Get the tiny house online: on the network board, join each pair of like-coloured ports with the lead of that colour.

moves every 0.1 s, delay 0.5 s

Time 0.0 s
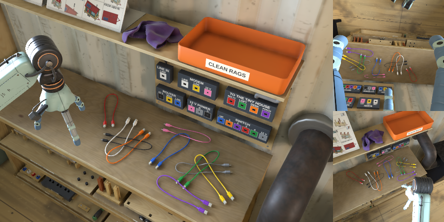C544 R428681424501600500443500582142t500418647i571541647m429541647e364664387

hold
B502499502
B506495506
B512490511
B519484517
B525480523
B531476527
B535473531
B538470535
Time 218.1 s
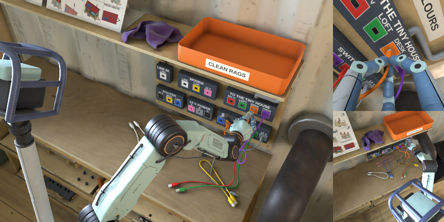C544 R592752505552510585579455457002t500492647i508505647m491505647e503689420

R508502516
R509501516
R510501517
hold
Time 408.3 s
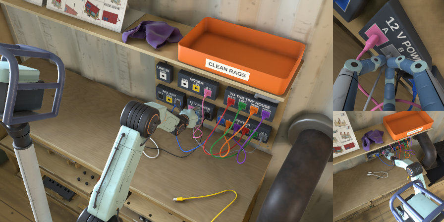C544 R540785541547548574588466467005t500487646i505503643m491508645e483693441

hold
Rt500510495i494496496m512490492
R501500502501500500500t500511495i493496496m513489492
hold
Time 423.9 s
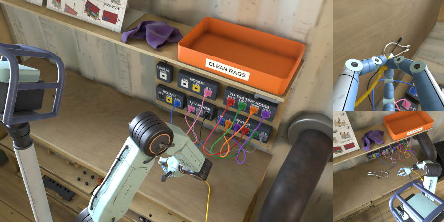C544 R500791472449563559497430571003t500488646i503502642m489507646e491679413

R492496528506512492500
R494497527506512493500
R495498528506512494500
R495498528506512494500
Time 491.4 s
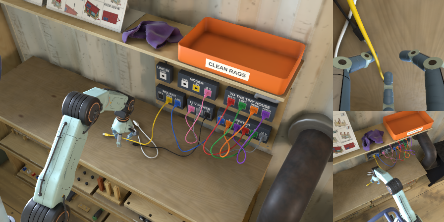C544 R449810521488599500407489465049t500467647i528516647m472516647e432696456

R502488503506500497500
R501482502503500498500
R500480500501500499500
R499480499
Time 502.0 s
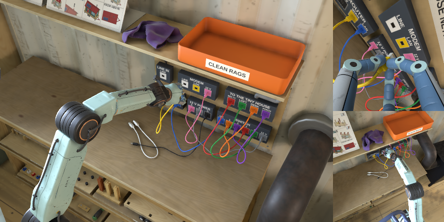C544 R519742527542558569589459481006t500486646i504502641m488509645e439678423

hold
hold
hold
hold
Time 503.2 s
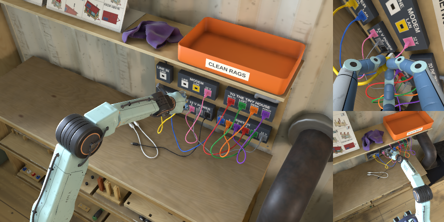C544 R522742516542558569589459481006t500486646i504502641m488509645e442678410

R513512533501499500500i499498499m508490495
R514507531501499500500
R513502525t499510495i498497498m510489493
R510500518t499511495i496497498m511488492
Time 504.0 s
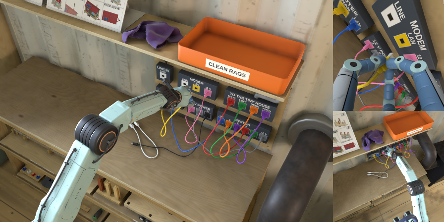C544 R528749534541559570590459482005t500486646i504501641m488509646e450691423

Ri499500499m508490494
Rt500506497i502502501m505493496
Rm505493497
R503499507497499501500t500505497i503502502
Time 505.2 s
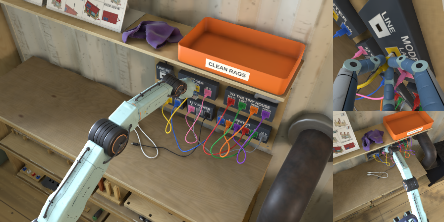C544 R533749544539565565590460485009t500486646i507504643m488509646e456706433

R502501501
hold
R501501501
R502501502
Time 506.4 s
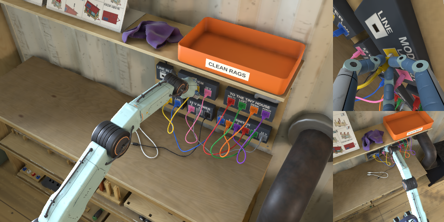C544 R534749545539565565590460485009t500486646i507504643m487508646e458711435

Rt499509496
Rt499509496m509492494
R501501502t499510495i497498498m511491493
R500500501t499511495i496498497m512490492
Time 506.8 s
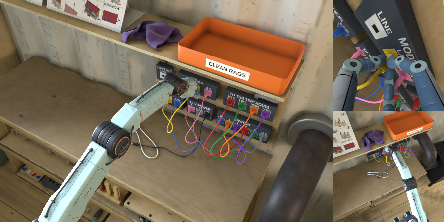C544 R535749545539565565590460485006t500486646i504502642m488508646e458711435

R500500501499500499500t499512495i495497497
R500499501t499511494
R500500502500500499500t499511494i496498498m512490492
R501500502500500499500t499511494i497498498
R502501501
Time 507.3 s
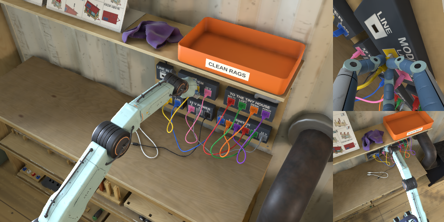C544 R535749545540565565590460485006t500486646i504502642m488508646e458711435

R502502501
R502503501
R501503502
R501503503
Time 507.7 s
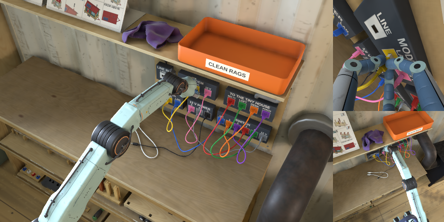C544 R534748545540565565590459485004t500486646i502501641m488508646e458711435

R500502503
R500501503
R501501502
R502501502
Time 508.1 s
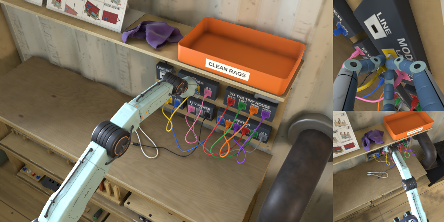C544 R535748545541565565590458485005t500486646i503501641m488508646e458711435

hold
R502502502t499511495i498498499m513489492
hold
hold
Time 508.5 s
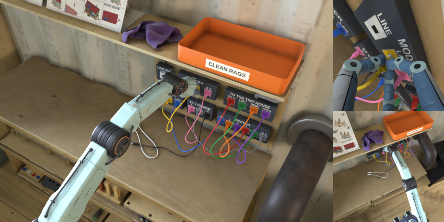C544 R534748546541565564590458485005t500486646i502501641m488508646e458711436

Rt499512494i499499499
hold
R502501503t499513493i497498498m514489490
R502501505500502499500t499513493m515489490
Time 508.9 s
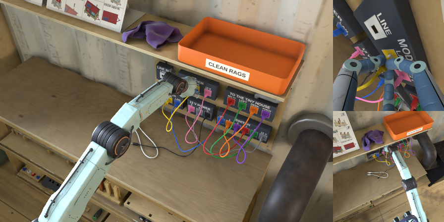C544 R534748546541565564590458485005t500486646i502501640m488508646e458712436

R503501506t499513494
R503502506t499513494i498498499
R504502506t499512494m515489491
R504503505t499513494
Rt499513494i499498500
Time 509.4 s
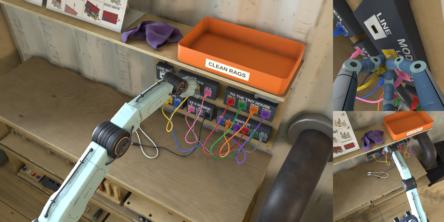C544 R535748546541565564590458485004t500486646i502501640m488508645e458712436

Rt499513494
Rt499512494i499499500m514491492
R503503503t499505498m507496497
R502502501t500499500i500501500m500501500
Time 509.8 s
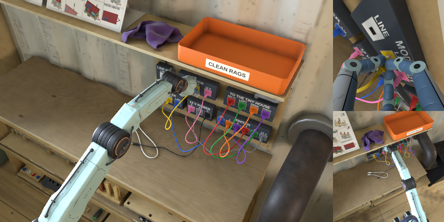C544 R535748546542565563589458484004t500486646i502501640m488508645e458714437

R501501500t500497500i502502500m498501500
Ri503502500m498501500
R500502500504500497500
R499504498510500493500i505503501
R497504495513501491500t500499501i508505504
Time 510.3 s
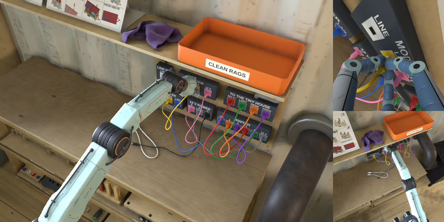C544 R535748546542565564589458484004t500486646i502500641m487508645e458713437

R495504494514501492500t500498501i509505505m499500501
R495503496511501493500i508505505
R499503496506502494500m499500501
R501502497i503502501
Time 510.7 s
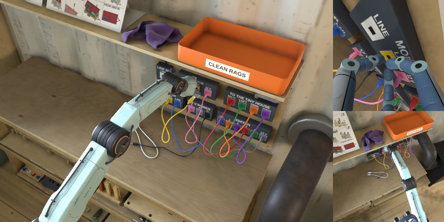C544 R535749546543562565588457483010t500483646i504502640m485509646e457710435

R501501499i502501501m499500500
R500500499501500500500
hold
R500500500
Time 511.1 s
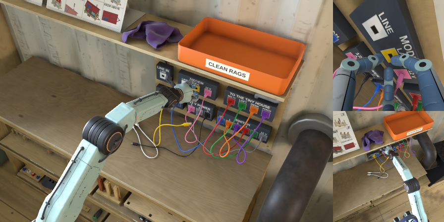C544 R533749545550544575583450473018t500481647i513507645m484509646e453700430

hold
hold
R500500500500500500500
hold
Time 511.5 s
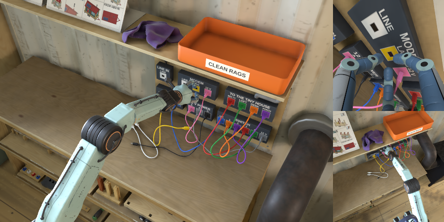C544 R534750544553541574581449471021t500481647i516509647m484509647e452699430

R502499499
R504499498501501499500
R507498496502502498500
R508497495502502498500
R509495495503502497500
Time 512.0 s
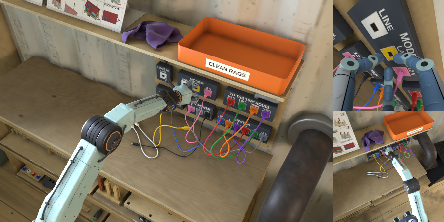C544 R534750544553541574581449471022t500481647i516509647m483509647e452699430

R508494496504501497500
R506493497505499497500
R504493499506497498500
R500495500505496499500
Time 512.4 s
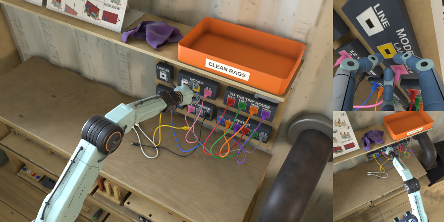C544 R536749543555539574579448468022t500481647i516509647m483509647e453699430

R496498501504495500500
R494499502504494501500
R492502502503493502500
R491504502502493503500
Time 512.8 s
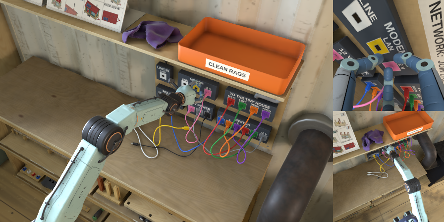C544 R539746541557531576577446465022t500481647i516509647m483509647e453699429

R491504502501494503500
R493505501500495503500
R495504500499496502500
R497503500
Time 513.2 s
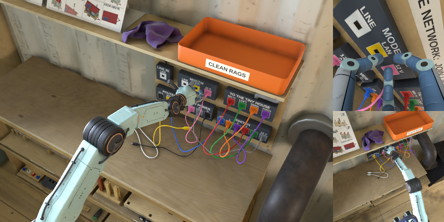C544 R537745542551527582580449468022t500481647i516509647m483509647e454698428

hold
hold
hold
Rt500497500i503502500m497502500
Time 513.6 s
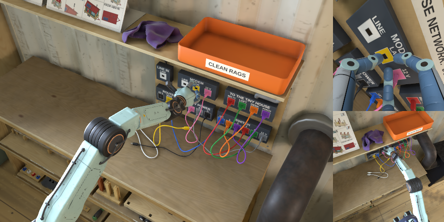C544 R533747543542528586584453474022t500481647i516509647m483509647e455698427

hold
R498500498t500497500
R496499494
R493496488
R490492481
R484492474501501501500
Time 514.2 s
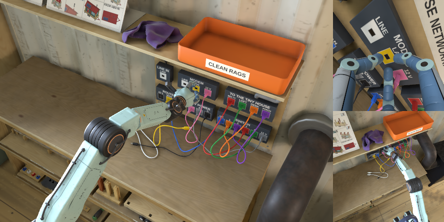C544 R533747543541529586585453475023t500481647i516509647m483509647e455698427

R478495470503502503500
R476502475507505505500
R478509483510508506500
R482515491509512504500
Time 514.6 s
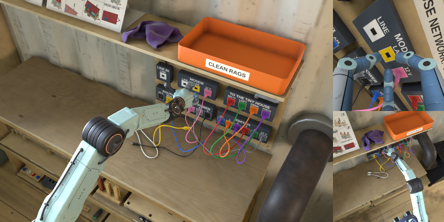C544 R531747540541529586585453475028t500478647i519511647m480511647e454695425

R485517495508514503500
R488517498507516501500
R489518500505518500500
R490519501502520499500
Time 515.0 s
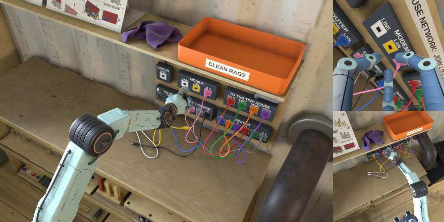C544 R523745529544525586585458469028t500478647i519511647m480511647e448685417

R491518502500522499500
R493519503499524500500
R493519504498525501500
R494519505497526503500
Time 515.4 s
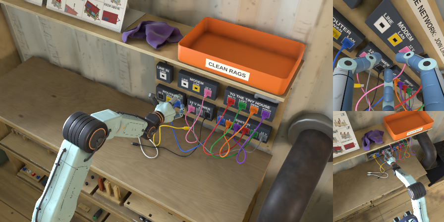C544 R516751526559516579579467448029t500478647i519511647m480511647e443685421

R495519505497527506500
R497519505497525509500
R498519504498522511500
R500519504500519512500
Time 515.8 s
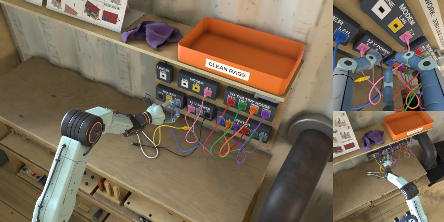C544 R513759526581515557558468425029t500478647i519511647m480511647e438692431

R502520503501516512500
R505523502500511509500
R507523501500505505500
R505514501
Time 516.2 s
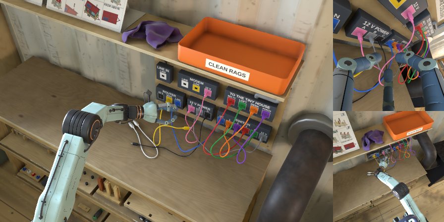C544 R511768527594525522529467410029t500478647i519511647m480511647e433705444

R502504500
hold
hold
R506504500495501501500
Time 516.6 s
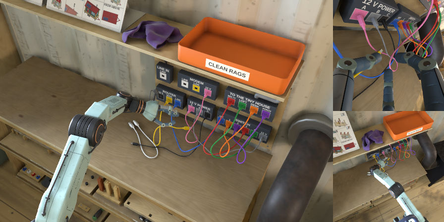C544 R512777528592540499512470405029t500478647i519511647m480511647e434718451

R511509501490501501500
R513511502489501501500
R514510501490501501500
R519515499493501501500
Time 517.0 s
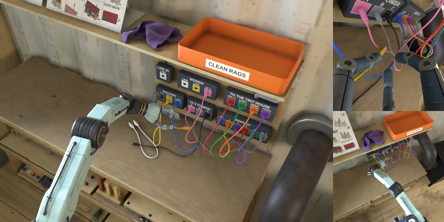C544 R513781528591542498511471405029t500478647i519511647m480511647e435721452

R522519497
R517517498
R508511499
R503505500
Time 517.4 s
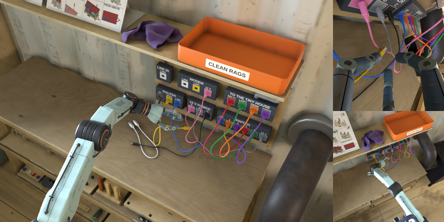C544 R517784528590543492511460409029t500478647i519511647m480511647e437729454

hold
hold
hold
R500500500504500499500t500512500i490494500m511494500
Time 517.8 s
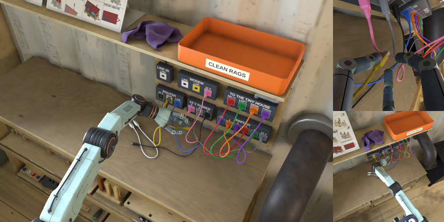C544 R525791527590543488510455411029t500478647i519511647m480511647e441740456

R500501500508500499500t500504498i496497498m504498498
R500502500510499499500t500504500i496498500m504498500
R500501501509499499500t500505500i495497500m505497500
R499501501506500499500t500504501i497498501m503498501
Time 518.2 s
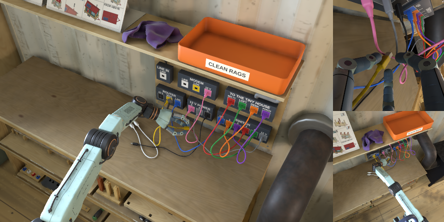C544 R526792527590543488510455411029t500478647i519511647m480511647e442742456

R500501501t500505500i495497500m505497500
Rt500503498i497498498m504497497
R500501500t500506496i493496495m508494494
Rt500510494i490494492m512491491
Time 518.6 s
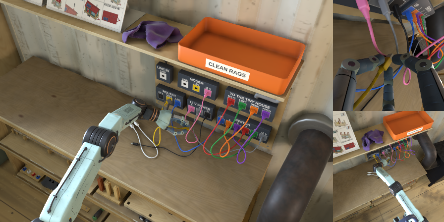C544 R526793527590542494510465407017t500483646i514508646m486508646e442737455

Ri492495494m511491493
R498497500i494497497m509491494
R496495499t500507496i497499499m507492495
R497496499t500506497i499500500m506492496
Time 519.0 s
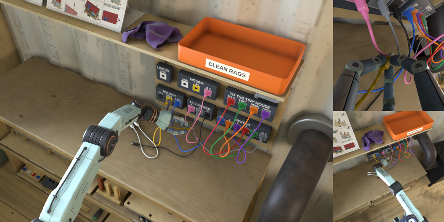C544 R526793528591542495510468406009t500487647i509505646m489508647e442736455

R499498500
Rm505492496
hold
R499499500t500508497i497499499m507491495
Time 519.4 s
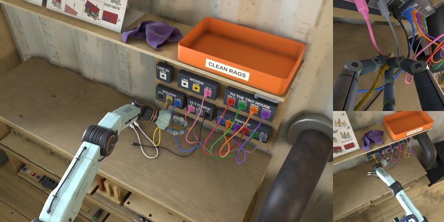C544 R525792528591542495510468406005t500487646i505503643m490508646e442735454

R492492498t500508496i497498498m508490494
R484483496t500509496
R479472494i497498498
R479464493499500500500m508489494
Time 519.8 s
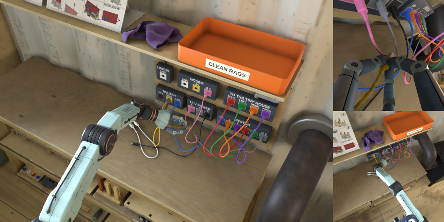C544 R525792527591542495510468406006t500487646i506503643m489508646e441734454

R486462494495498498500t500509495i496498498m509489493
R495466496490495495500i497499499m508489494
R499476498485492493500
R500486499481490491500i498499499
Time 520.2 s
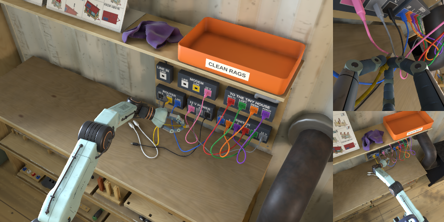C544 R520787526591542496510468406005t500487646i505503643m489507646e439729453

R501492499479489490500
R501492499479488489500
R501493499478488489500
R501494499479489490500
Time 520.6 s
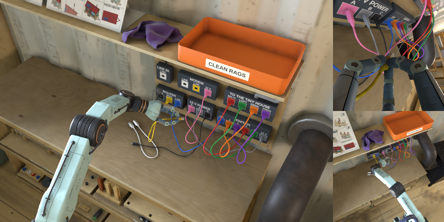C544 R515771524593536497513458410005t500487646i505503643m489507646e435716450

R501494499479489490500
R501493498479488490500
R501494498479488490500
R502493498479489490500
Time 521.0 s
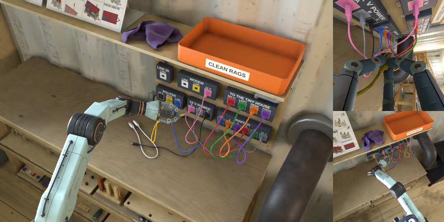C544 R516767524598522504518430431005t500487646i505503643m489507646e434712448

R502494498479489490500t500510495i499499499m509489493
R501494498479488490500
R501493498479488490500
R502492498479488490500i499500500
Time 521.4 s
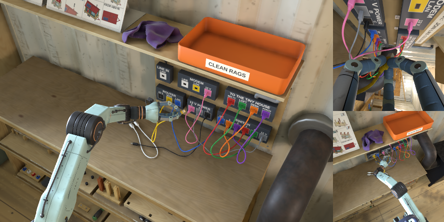C544 R516764524598509516515410460005t500487646i505503643m489507646e435709446

R502492498479488490500t500509496i495497497m511494494
R503491498479489490500
R503490498479489490500
R505489500480489490500
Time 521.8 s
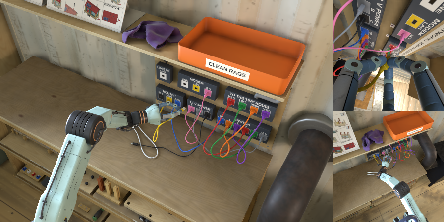C544 R516761523595502531504400493005t500487646i505503643m489507646e436704442

R512488512487492494500
R521489526494496497500
R523494534i494497496m511492493
R520499533t500511495i493496496m513491493
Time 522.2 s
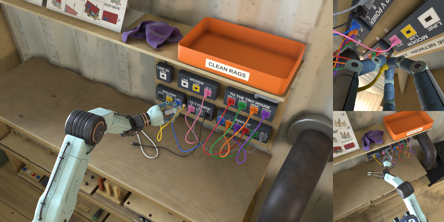C544 R517757523588500547487404524005t500487646i505503643m489508646e438698436

R515500528t500512494i491495494m514490491
R511500521i490494494m515490491
R506500512t500513494
Rt500511494i493496495m513491492
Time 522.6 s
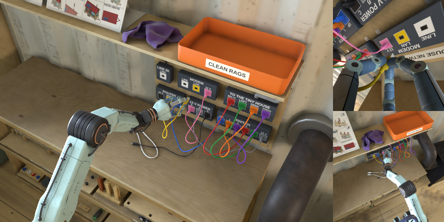C544 R523752530584501555476411538005t500487646i505503643m490508646e442697434

Rt500509496i495497497m511492494
hold
hold
R502500505498498501500
